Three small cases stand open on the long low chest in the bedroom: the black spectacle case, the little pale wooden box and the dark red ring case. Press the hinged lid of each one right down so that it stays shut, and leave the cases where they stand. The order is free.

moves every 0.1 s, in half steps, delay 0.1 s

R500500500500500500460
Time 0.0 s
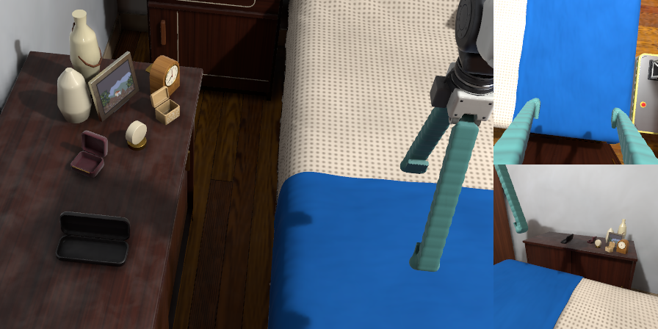C548 R590732433500600500492500400190e584582312

R488502509502498500460
R469506526504494501460
R447510545507490503500
R431514564509488504460
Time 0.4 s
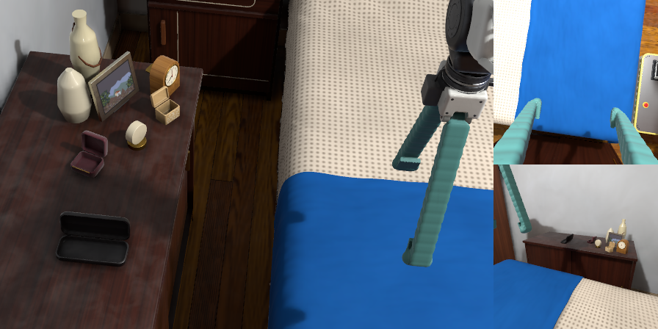C548 R586733436500600502495502400181e583583313

R419516573510486506460
R415518574512484505460
R417518573512484507460
R417518573514484507460
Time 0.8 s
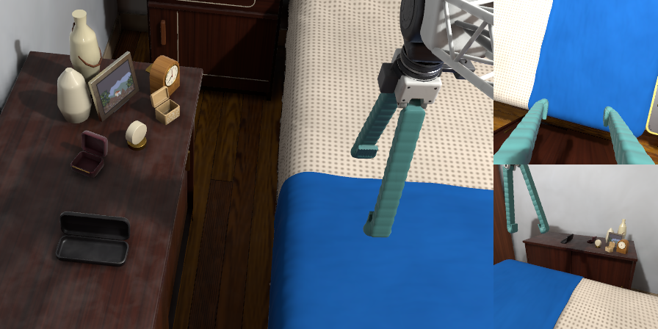C548 R569737451497600507506507400145e578587322

R417520575514484507460
R415518576514484507460
R417518575512484507460
R417518575514484507460
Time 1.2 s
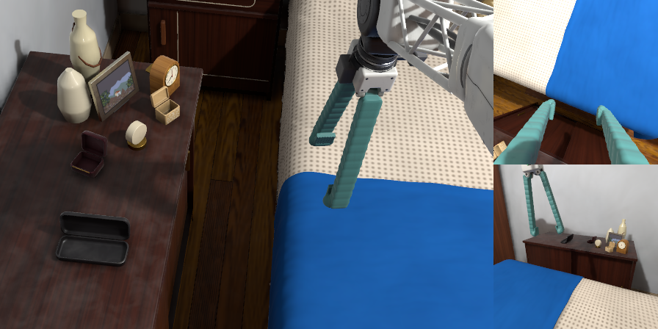C548 R552741467493599514517515403109e573591331

R417518575514484507460
R417518575514484507460
R417518573514486507460
R415518574514486507460
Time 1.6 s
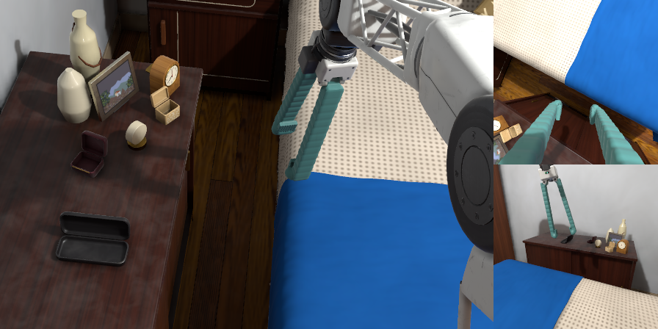C548 R534745482488597520527522406073e567597340

R417516575514484507460
R418520577514484507460
R417518575514484507460
R417518575514484507460
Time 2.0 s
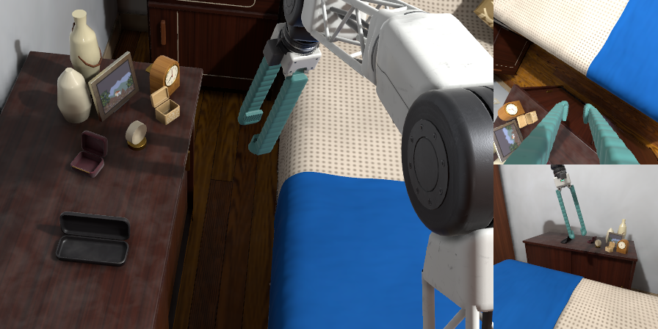C548 R517749498483595526536530412037e560605350

R415518576514484507467
R417518575514484507500
R417518575514484507500
R417518575514484507500
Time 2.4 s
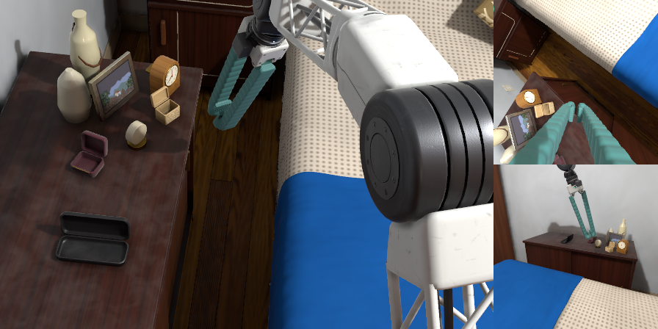C548 R500753513477593530545537419001e554614361

R415518576514484507500
R417518575514484507500
R417516575514484507500
R415516576514484509500
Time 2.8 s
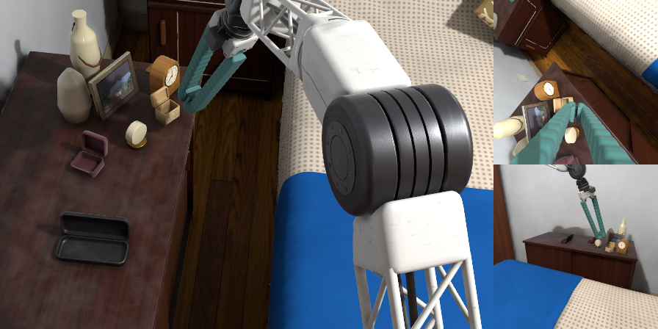C548 R482757529471590534553544427000e547627372

R415516576514484509500
R417516575514486507500
R421514574514486507500
R424514569514486507500
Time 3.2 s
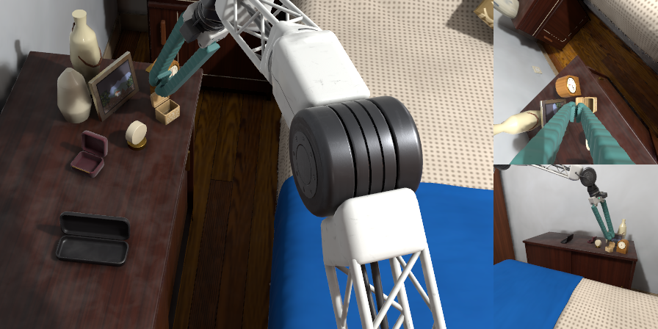C548 R465760544465586536559551437000e540642384

R436508558512488507500
R449504545510490506500
R468500530508494506500
hold
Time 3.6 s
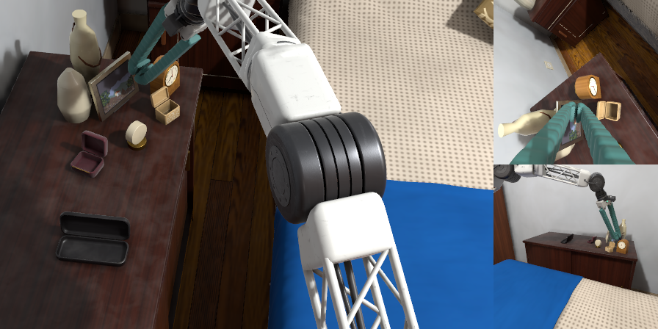C548 R452762555460583538562555445000e534658393

R499498502
hold
hold
R499512494
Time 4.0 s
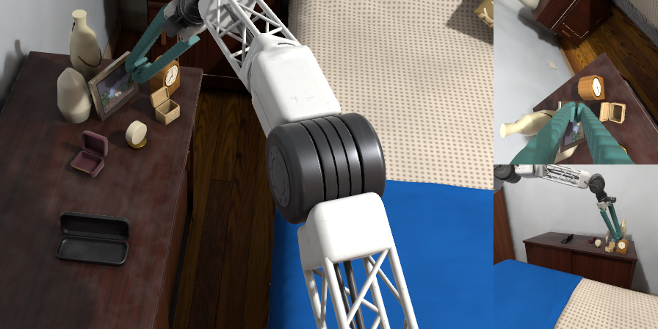C548 R452762556458582539561557446000e534659393

R498524490
R500534490
R503530493
R506524492
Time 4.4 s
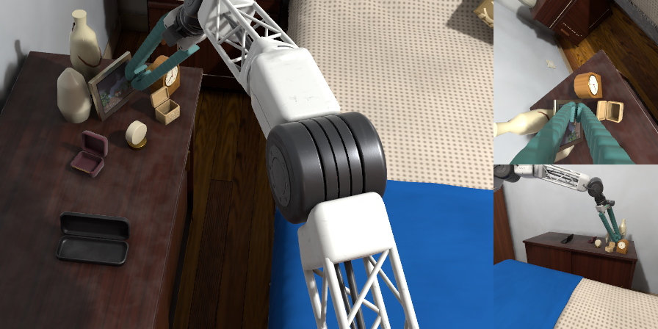C548 R451768554458582539561558446000e534658393

R510512491
R512498489
R512492489
R511492487
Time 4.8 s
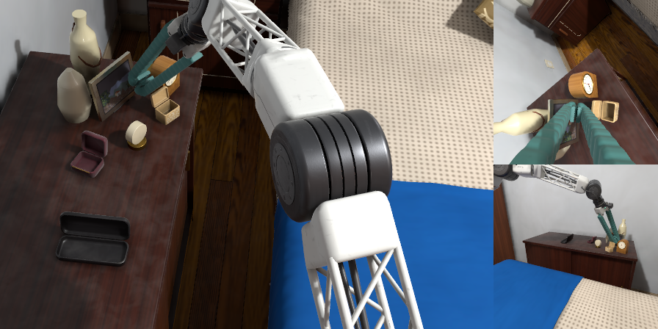C548 R453770553458582539561558446000e535656392

R512494489
R512494489
R511494487
R511494487
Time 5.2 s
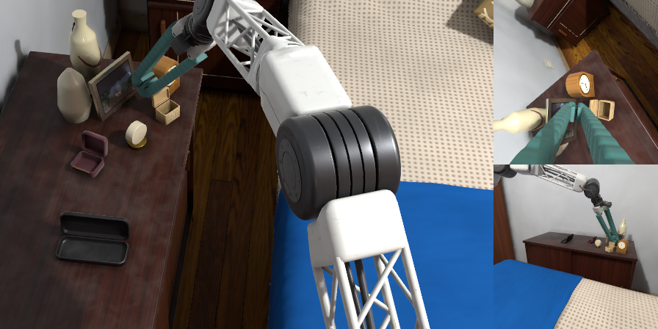C548 R456768551458582539561558446000e537652390

R512494489
R514496489
R514496489
R516498490
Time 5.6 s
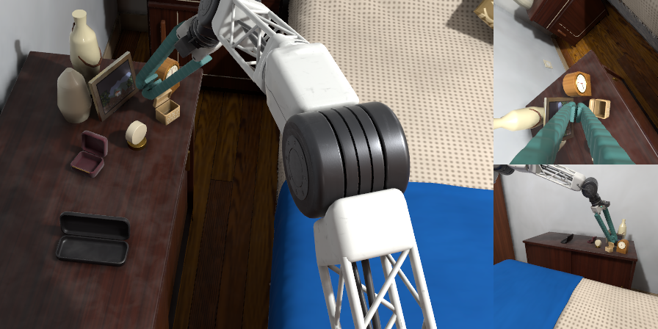C548 R458768548458582539561558446000e539649388

R520500491
R524504490
R526508490
R528510489
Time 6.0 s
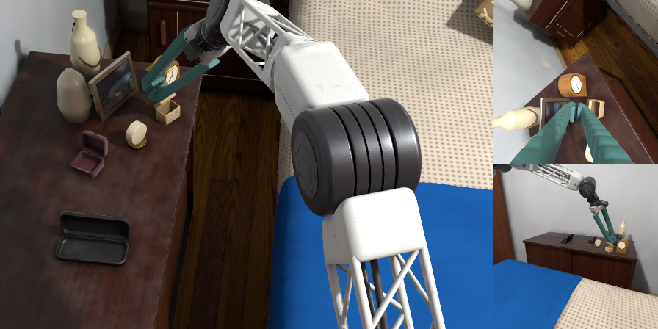C548 R463768546458582539561558446000e541645386

R526510490
R517514492
R503522497
R497526503
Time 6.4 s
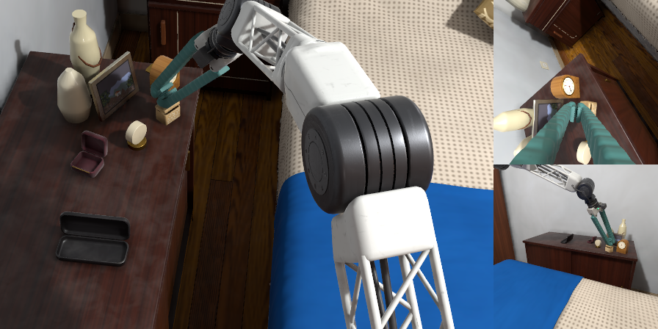C548 R467771545458582539561558446000e544643385

R495526503
R495526503
hold
hold
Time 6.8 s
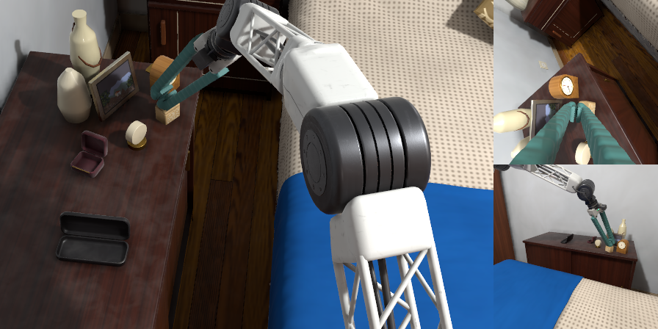C548 R467772545458582539561557446000e543645386

R497498503
R492474500501498498500
R474450486500492492500
R455440467500486482500
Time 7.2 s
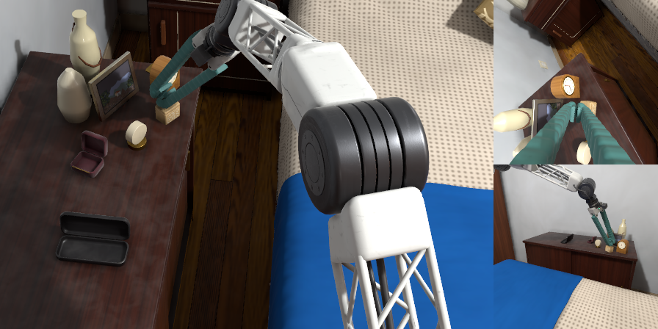C548 R466769545459583538563556446000e543645386

R439458453498482474500
R427474443497480472500
R422486440497480472500
R420490441498480474500
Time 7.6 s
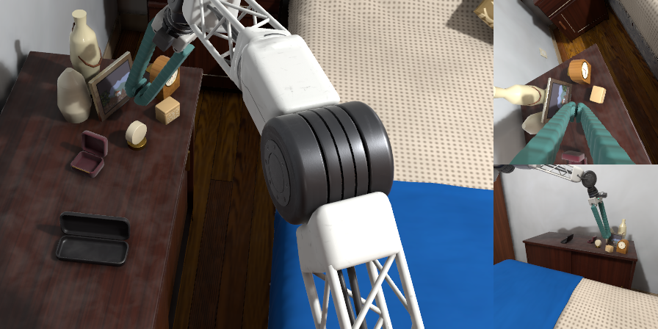C548 R452761535469590532578543455000e532644383

R425498442496482474500
R430504447496482476500
R445504458497486480500
R460504468497490486500
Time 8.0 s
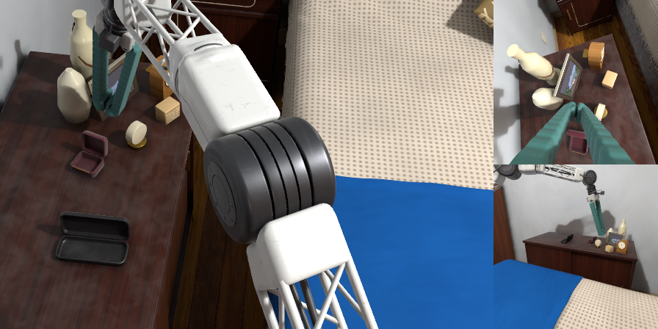C548 R437761523482595527590527465000e516651380

R479504482499494494500
R492500494
hold
R500502500498500500500
